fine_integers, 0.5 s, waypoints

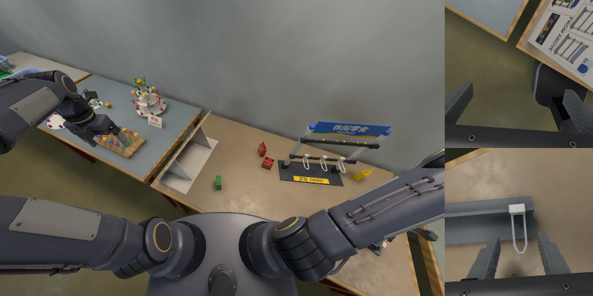R 112 -665 106, -28 -29 -91, -72 69 0, 45. L 371 410 402, 0 0 -100, 0 -100 0, 110. Base. Head 0 54. Camera 44 -1 831, 58 0 -81, 0 -100 0
11198,-66508,10644,10749,-25262,2262,4504,37069,41033,40165,31411,0,-29,11000,0,0,0,19,9499

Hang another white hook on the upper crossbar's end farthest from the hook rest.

9775,-68015,5477,10775,-25313,2315,4004,37065,41054,40162,31397,0,-31,11000,-2,-10,1,32,9497
